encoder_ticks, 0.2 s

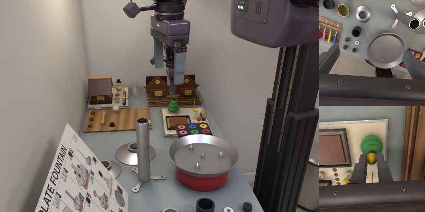R joints 22 94 -75 122 -40 -22 124, 221 -380 119, 0 0 -100, -27 -96 0, 16. L joints 130 34 -123 106 -73 29 156, 474 169 427, 0 0 -100, 0 -100 0, 110. Torso joints 866. Base. Camera 741 803 665, -32 -84 -43, -93 36 0
2295,3112,1191,3439,1597,1793,3462,16,3532,2439,644,3249,1216,2377,3820,110,866,0,0,2048

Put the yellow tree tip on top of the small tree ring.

2292,3111,1189,3439,1601,1791,3460,12,3533,2440,644,3251,1215,2377,3821,110,866,0,0,2048
